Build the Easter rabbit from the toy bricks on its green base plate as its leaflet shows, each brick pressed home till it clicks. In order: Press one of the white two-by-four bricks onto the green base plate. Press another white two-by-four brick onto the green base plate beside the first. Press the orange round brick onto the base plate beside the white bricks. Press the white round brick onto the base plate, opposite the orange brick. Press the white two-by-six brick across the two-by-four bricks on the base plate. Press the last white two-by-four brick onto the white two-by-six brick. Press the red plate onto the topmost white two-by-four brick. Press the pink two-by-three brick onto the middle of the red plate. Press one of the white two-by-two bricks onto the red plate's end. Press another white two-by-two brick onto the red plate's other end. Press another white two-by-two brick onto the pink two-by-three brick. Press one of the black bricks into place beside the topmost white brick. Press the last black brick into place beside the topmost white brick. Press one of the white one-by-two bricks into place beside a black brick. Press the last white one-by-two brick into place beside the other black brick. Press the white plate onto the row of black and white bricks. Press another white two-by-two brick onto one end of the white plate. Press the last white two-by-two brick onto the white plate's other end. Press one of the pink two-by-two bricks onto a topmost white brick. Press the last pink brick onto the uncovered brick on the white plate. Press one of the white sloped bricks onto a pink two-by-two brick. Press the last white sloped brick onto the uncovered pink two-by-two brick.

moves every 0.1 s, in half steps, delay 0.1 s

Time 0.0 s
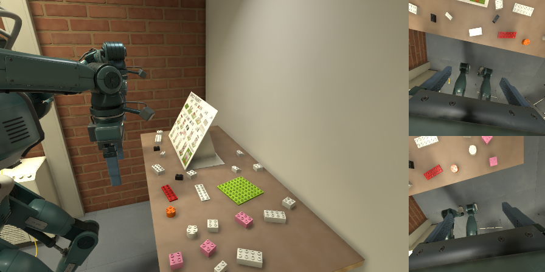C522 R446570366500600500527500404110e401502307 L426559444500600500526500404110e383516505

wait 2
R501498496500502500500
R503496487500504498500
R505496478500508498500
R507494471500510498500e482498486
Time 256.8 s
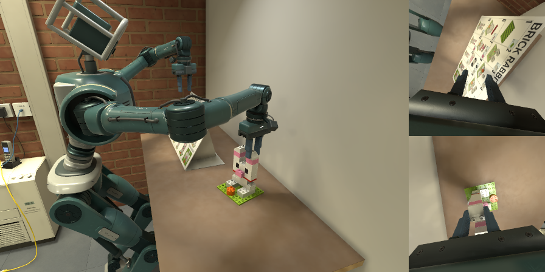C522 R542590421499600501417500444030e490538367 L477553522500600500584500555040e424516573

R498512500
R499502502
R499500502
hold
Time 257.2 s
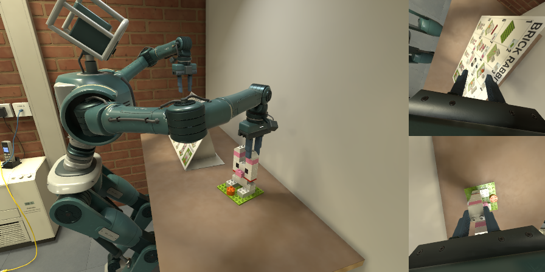C522 R542590421499600501417500444030e490538367 L478553522500600500584500555040e424516573

hold
R500500500
R500500500500500500510
hold
hold
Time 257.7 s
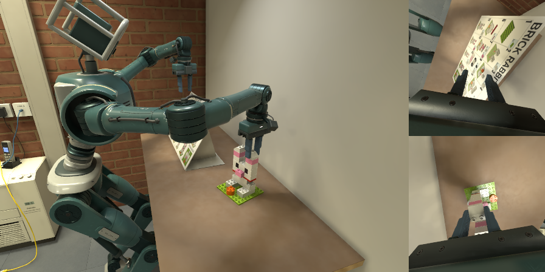C522 R542590421499600501417500444040e490538367 L478553522500600500584500555040e424516573

hold
R500492500
R500480500
R499464494
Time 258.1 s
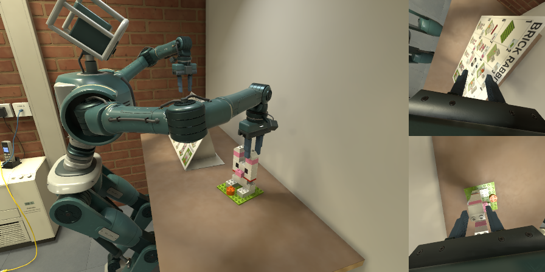C522 R542588421499600501417500444040e490538367 L478553522500600500584500555040e424516573

R497454482
R494452460500500500515
R488456437
R484462420
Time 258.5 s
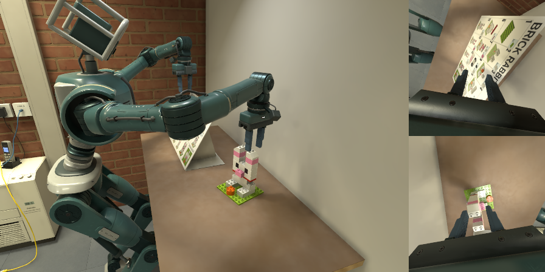C522 R541580415499600501417500444040e488535365 L478553522500600500584500555040e424516573

R482468414e461494446
R483476418e460494450
R485480427
R489486443
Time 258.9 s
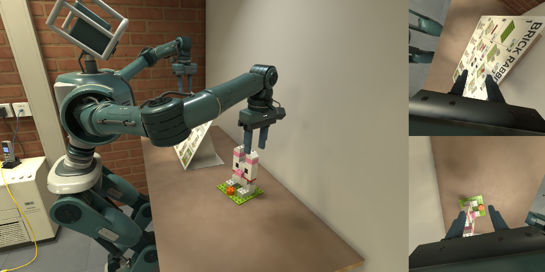C522 R537573396499600501417500444055e478534352 L478553522500600500584500555040e424516573

R492490459
R496494476
R499498490500500500500
R500500498
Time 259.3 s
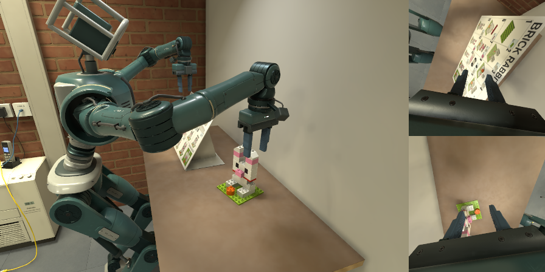C522 R536571390499600501417500444055e476534349 L478553522500600500584500555040e424516573

hold
hold
hold
hold
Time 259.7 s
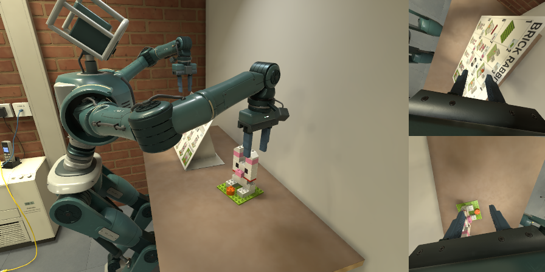C522 R536571390499600501417500444055e476535349 L478553522500600500584500555040e424516573

hold
hold
hold
hold
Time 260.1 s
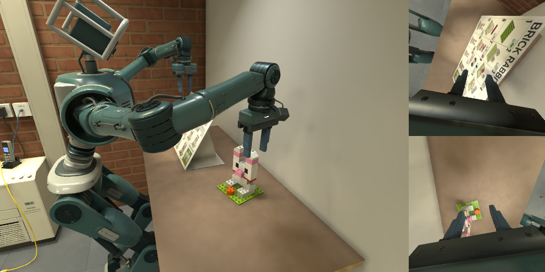C522 R536572390499600501417500444055e476535349 L478553522500600500584500555040e424516573

done
